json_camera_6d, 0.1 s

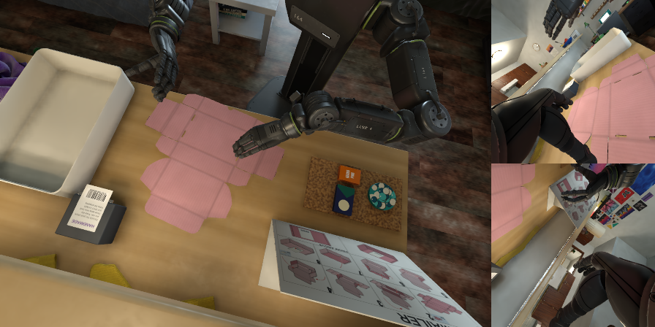R -218 -172 478, -65 74 -16, 76 61 -23, 81, tips 13 -10 103, 18 89 104, 3 90 105, -11 90 102, -24 88 86. L 18 -49 614, -34 42 84, 90 -10 42, 81, tips 13 10 103, 18 -89 104, 3 -90 105, -11 -90 102, -24 -88 86. Base. Camera 711, 6 -30 -95
{"right": {"position": [-0.218, -0.172, 0.478], "rotation": [0.073, 0.271, 0.960, 0.757, 0.611, -0.230], "gripper": 0.081, "thumb": [0.013, -0.010, 0.103], "index": [0.018, 0.089, 0.104], "middle": [0.003, 0.090, 0.105], "ring": [-0.011, 0.090, 0.102], "little": [-0.024, 0.088, 0.086]}, "left": {"position": [0.018, -0.049, 0.614], "rotation": [-0.256, -0.904, 0.341, 0.903, -0.098, 0.418], "gripper": 0.081, "thumb": [0.013, 0.010, 0.103], "index": [0.018, -0.089, 0.104], "middle": [0.003, -0.090, 0.105], "ring": [-0.011, -0.090, 0.102], "little": [-0.024, -0.088, 0.086]}, "base": [0.000, 0.000, 0.000]}

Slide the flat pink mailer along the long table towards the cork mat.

{"right": {"position": [-0.250, -0.176, 0.566], "rotation": [0.708, 0.130, 0.695, 0.431, 0.699, -0.570], "gripper": 0.081, "thumb": [0.013, -0.010, 0.103], "index": [0.018, 0.089, 0.104], "middle": [0.003, 0.090, 0.105], "ring": [-0.011, 0.090, 0.102], "little": [-0.024, 0.088, 0.086]}, "left": {"position": [0.018, -0.049, 0.614], "rotation": [-0.256, -0.904, 0.341, 0.903, -0.098, 0.418], "gripper": 0.081, "thumb": [0.013, 0.010, 0.103], "index": [0.018, -0.089, 0.104], "middle": [0.003, -0.090, 0.105], "ring": [-0.011, -0.090, 0.102], "little": [-0.024, -0.088, 0.086]}, "base": [0.000, 0.000, 0.000]}
